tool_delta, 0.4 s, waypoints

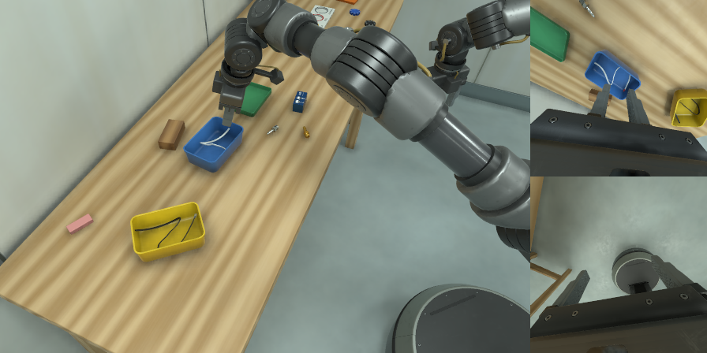R 449 715 849, 0 100 0, 93 0 36, 110. L -82 633 719, -20 97 14, -12 12 -99, 30. Camera 792, 0 77 64, 100 0 0

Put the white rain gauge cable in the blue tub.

R501500501 L502501493499500500500
